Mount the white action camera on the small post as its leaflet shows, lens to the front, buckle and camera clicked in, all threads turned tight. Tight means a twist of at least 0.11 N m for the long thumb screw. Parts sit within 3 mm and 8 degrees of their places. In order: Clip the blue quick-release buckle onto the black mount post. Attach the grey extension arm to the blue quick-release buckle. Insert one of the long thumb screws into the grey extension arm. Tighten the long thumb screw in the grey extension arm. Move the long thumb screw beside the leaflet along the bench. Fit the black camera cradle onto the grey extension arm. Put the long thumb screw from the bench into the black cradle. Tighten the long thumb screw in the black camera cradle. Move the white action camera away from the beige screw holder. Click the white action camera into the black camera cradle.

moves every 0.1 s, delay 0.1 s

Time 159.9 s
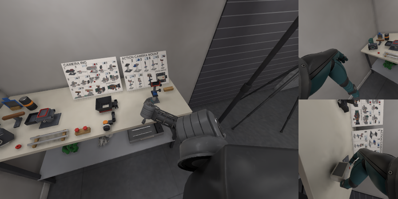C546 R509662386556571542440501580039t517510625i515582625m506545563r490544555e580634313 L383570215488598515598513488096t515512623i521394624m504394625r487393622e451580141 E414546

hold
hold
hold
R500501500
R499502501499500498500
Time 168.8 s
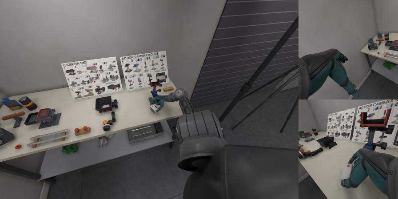C546 R511665387449577462441500581036t515513624i516585626m506543568r490540560e571642301 L383570215489598515598513488096t515512623i521394624m504394625r487393622e451580141 E414546

R499486500500501500500
R497470499500503500500t505540488m500500497
R490455496502511500500m500501498r500501499
R485448492504519501500e493506480
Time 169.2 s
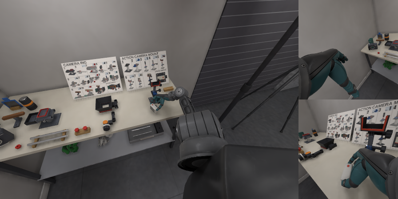C546 R510659387448577463442500582036t514513624i517585626m506543565r490541557e572642302 L383570215489598515598513488096t515512623i521394624m504394625r487393622e451580141 E414546

R487446493505526503500e486510474
R494447499506530506500m500501499r500501499
R505449507506531508500e491506481
R513452512506531510500e503500486
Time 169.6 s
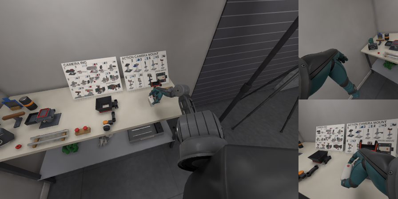C546 R505638386437576487472493596037t515513624i517585626m506545563r490542556e568645293 L383570215488598515598513488096t515512623i521394624m504394625r487393622e451580141 E414546

R519456516505530512500e498501492
R521459519504530513500
R520464522502530513500
R517468523500530512500
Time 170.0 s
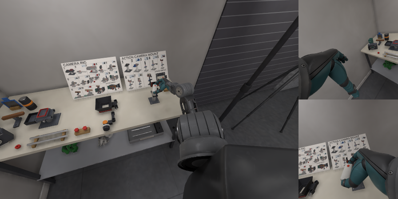C546 R512619393427565522516485598037t515513624i517585626m506545562r490543556e565646289 L383570215489598515598513488096t515512623i521394624m504394625r487393622e451580141 E414546

R514474524497531511500t506539488
R509480524493531508500
R501487524490531505500
R494493523488530501500
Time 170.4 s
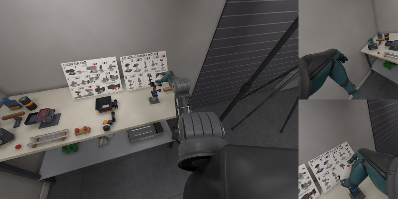C546 R518607404434556550557494582037t516513624i517585626m506545562r490543556e550650299 L383570215488598515598513488096t515512623i521394624m504394625r487393622e451580141 E414546

R488501521486530498500
R484505519484528495500e472484549
R482508517485525493500
R484509514487520492500e474483533
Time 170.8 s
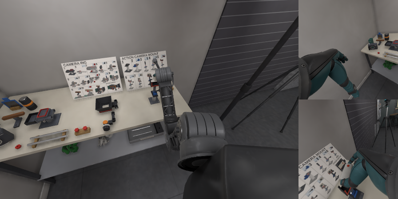C546 R517606412454564562583505556037t517513624i516585625m506545562r490543556e536646317 L383570215488598515598513488096t515512623i521394624m504394625r487393622e451580141 E414546

R487509510490515494500e473488520
R490507506493510496500e477492511
hold
R499501501498501499500
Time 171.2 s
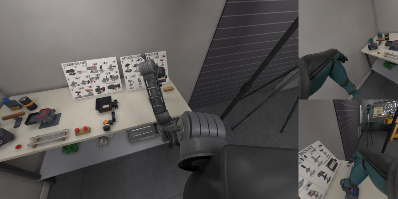C546 R511610417478577559595504530037t518513624i516585625m506545562r490543556e526641327 L383570215488598515598513488096t515512623i521394624m504394625r487393622e451580141 E414546

Rt502539489
hold
hold
R500500500501500500500
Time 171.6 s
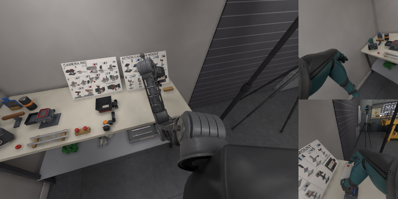C546 R511611417479579558596504529037t517513624i516585625m506545562r490543556e525640328 L383570215489598515598513488096t515512623i521394624m504394625r487393622e451580141 E414546

R500501499502500499500e496503494
R500501498503500498500e494504491
R500501497503500498500e493504490
R500501498502500498500e494503491
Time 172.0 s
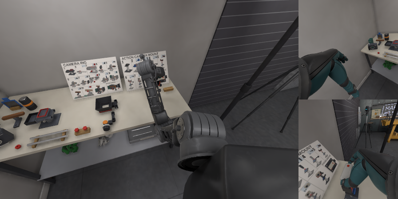C546 R511611417480578559596503529037t517513624i516585625m506545562r490543556e524641326 L383570215489598515598513488096t515512623i521394624m504394625r487393622e451580141 E414546

R500503499e492503491
R500504500e491502492
R500505500e490502491
R500506500e493502492
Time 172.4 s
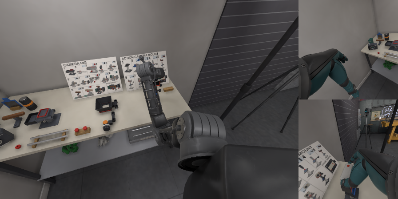C546 R511612417481577561596500529037t517513624i516585625m506545562r490543556e521642322 L383570215489598515598513488096t515512623i521394624m504394625r487393622e451580141 E414546

R500505500
R500505500
R500505501
R499506500
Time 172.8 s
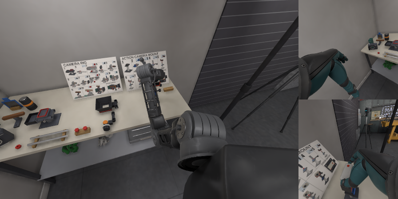C546 R511614417481577561596500529037t517513624i516585625m506545562r490543556e519643320 L383570215489598515598513488096t515512623i521394624m504394625r487393622e451580141 E414546

R499506500
R499505500
R500505500
R499505500
